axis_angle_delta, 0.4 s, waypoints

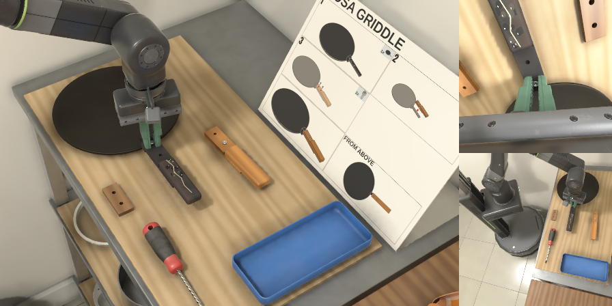R 485 -289 61, 0 0 -100, -76 66 0, 8. Camera -215 -880 996, 58 35 -73, 52 -86 0

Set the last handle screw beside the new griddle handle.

position: 0.0 0.1 -0.1; rotation: 0.00 0.00 1.00 51.7; gripper: 0.0
